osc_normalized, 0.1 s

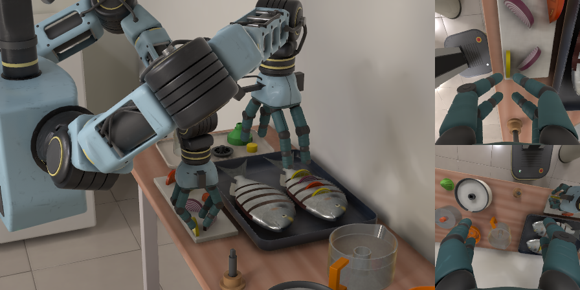R 402 -270 302, 0 0 -100, 0 100 0, 112, tips 19 -66 131, 19 66 131, -19 66 131, -19 -66 131. L 369 -46 59, 0 0 -100, 97 -24 0, 15, tips 19 16 131, 19 -15 131, -19 -15 131, -19 15 131. Base. Camera -262 -1210 808, 46 79 -40, 86 -51 0

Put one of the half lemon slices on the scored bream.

[0.000, 0.000, 0.000, 0.000, 0.000, 0.000, -1.00, 0.000, 0.000, 0.000, 0.000, 0.000, 0.000, 0.000, 0.000, 0.000, 0.000, 0.000, 0.000, 0.001, 0.001, -0.014, 0.000, 0.000, 0.000, 0.72, 0.000, 0.000, 0.000, 0.000, 0.000, 0.000, 0.000, 0.000, 0.000, 0.000, 0.000, 0.000, 0.000, 0.000, 0.000]
